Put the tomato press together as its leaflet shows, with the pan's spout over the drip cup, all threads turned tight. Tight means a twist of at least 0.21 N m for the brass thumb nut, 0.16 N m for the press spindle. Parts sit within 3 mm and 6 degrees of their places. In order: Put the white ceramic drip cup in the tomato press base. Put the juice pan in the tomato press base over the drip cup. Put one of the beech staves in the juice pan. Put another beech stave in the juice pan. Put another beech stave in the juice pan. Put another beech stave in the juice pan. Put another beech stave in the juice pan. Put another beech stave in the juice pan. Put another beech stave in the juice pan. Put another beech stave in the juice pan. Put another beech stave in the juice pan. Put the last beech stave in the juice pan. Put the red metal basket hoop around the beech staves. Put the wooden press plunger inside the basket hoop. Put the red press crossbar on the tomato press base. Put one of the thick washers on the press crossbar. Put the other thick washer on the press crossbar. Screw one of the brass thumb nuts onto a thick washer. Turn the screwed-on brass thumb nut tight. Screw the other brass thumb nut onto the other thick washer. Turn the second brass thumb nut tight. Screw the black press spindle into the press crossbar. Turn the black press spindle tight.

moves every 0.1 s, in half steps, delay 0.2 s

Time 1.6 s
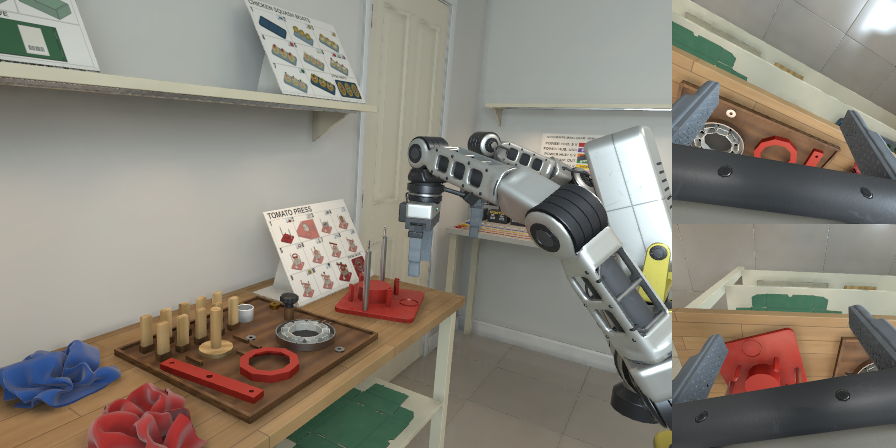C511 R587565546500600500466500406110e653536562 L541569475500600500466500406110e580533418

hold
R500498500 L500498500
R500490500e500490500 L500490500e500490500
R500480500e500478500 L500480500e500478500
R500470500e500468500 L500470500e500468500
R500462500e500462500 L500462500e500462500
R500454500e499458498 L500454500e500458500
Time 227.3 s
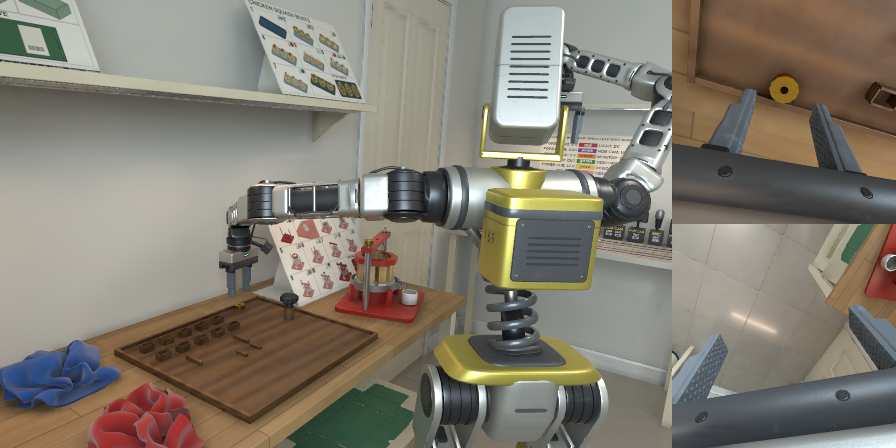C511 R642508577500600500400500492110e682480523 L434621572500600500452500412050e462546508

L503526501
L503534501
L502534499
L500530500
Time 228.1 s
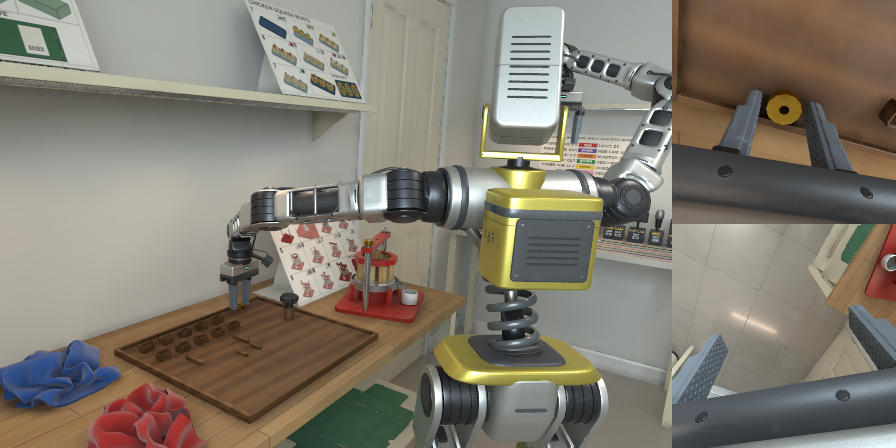C511 R642508577500600500400500492110e682480523 L434631571500600500452500412040e463550511

L501502502500500500478
hold
hold
hold
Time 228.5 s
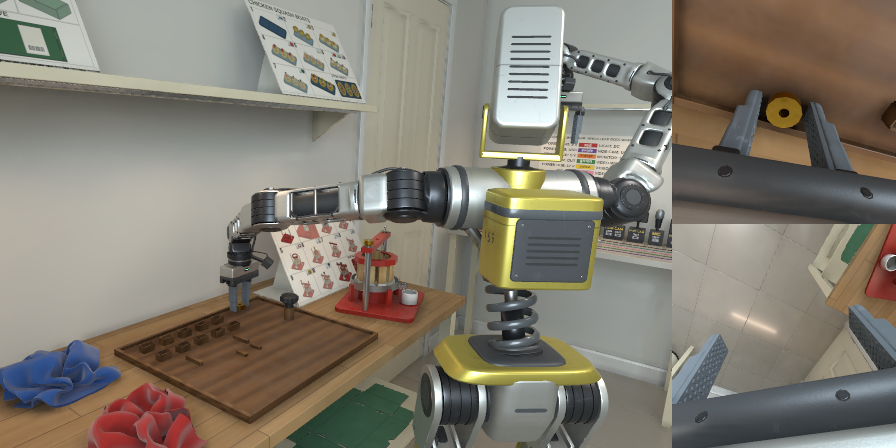C511 R642508577500600500400500492110e682480523 L434632572500600500452500412029e464550511

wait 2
L503478501500498500500
L512456500500492500500
L538444505502472499500
L570442512500454500500
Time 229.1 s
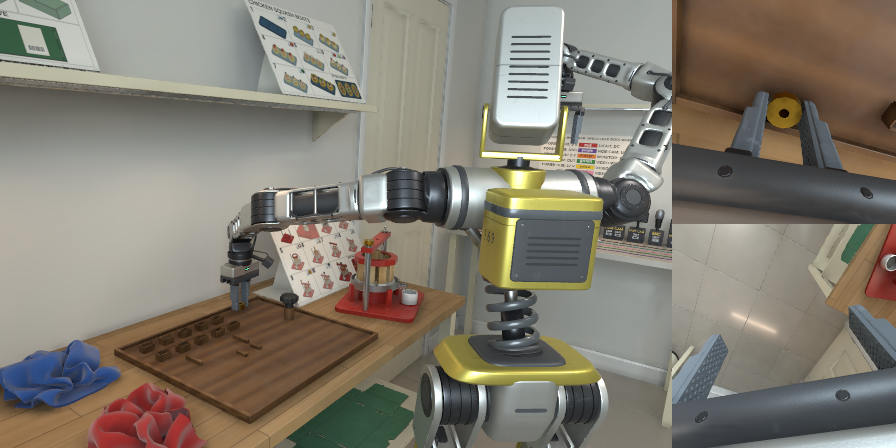C511 R642508577500600500400500492110e682480523 L435627572500600500454500411029e462548509

L591442520499438498500
L603446524499428498500
L606448532499424498500
L603448539500422500500
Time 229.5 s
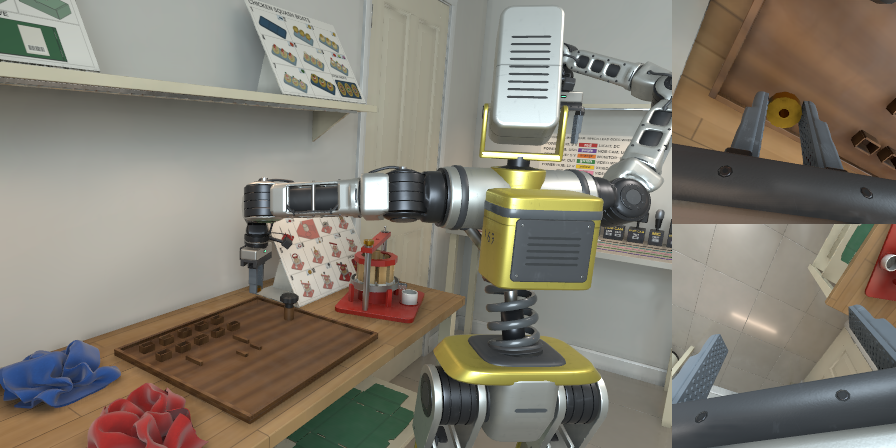C511 R642508577500600500400500492110e682480523 L451616575500600500490500401029e461544505

L600448545500422500500
L597448549500422500500
L595448553501422497500e524488563
L592448556502424499500
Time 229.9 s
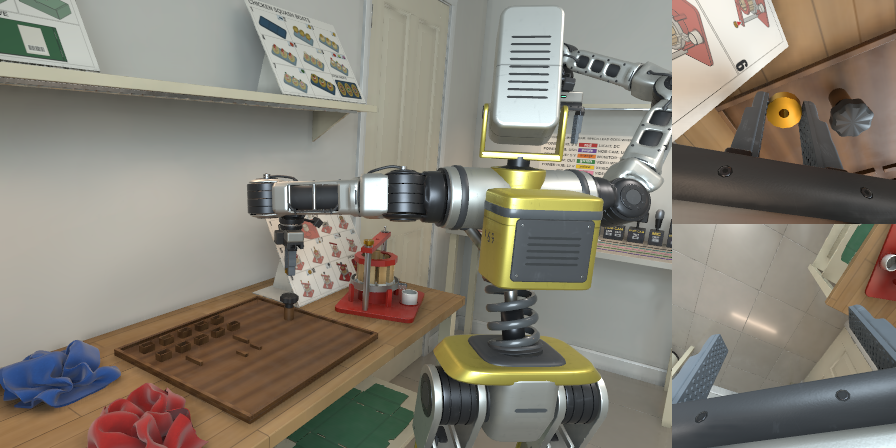C511 R642508577500600500400500492110e682479523 L473604583499600500546500411029e463543514

L590446560500424500500
L590448560500424500500
L590448560500424500500
L589448563500422500500
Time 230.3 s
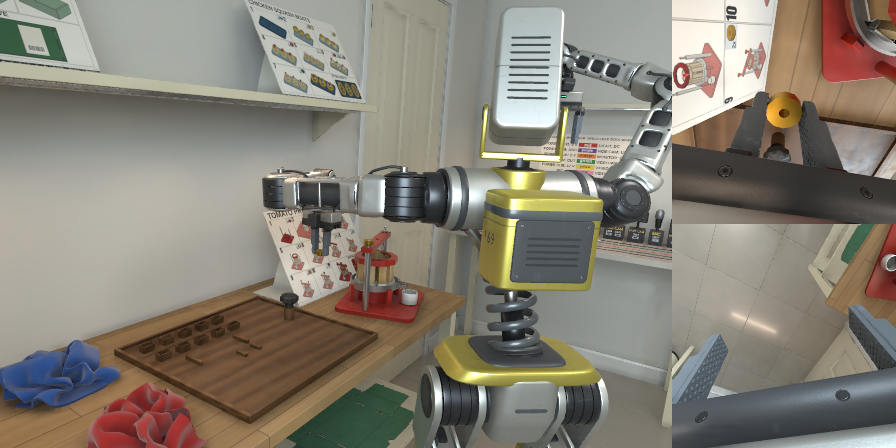C511 R642508577500600500400500492110e682480523 L494593596500600500587500451029e472540530

L589448563502422499500
L590448560502424499500
L590446560500424500500
L588448561500424500500
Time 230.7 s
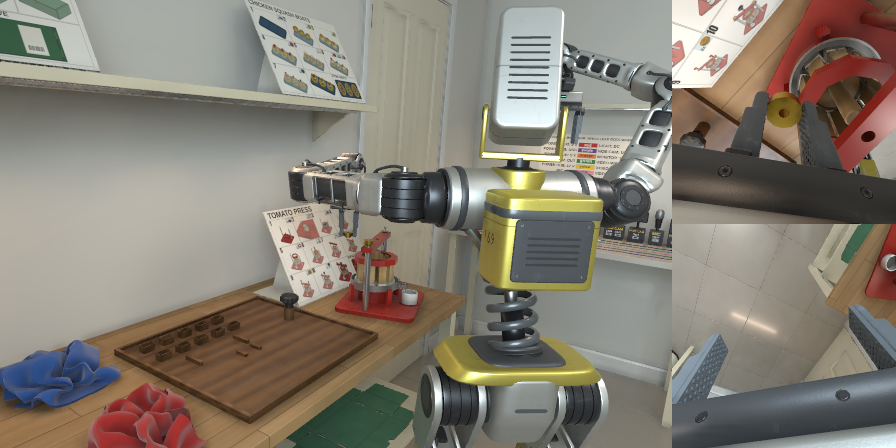C511 R642508577500600500400500492110e682480523 L517580611500600500599500515029e487536545

L582454555501430502500
L571464548501440502500
L549482536502456499500
L530500522502472499500
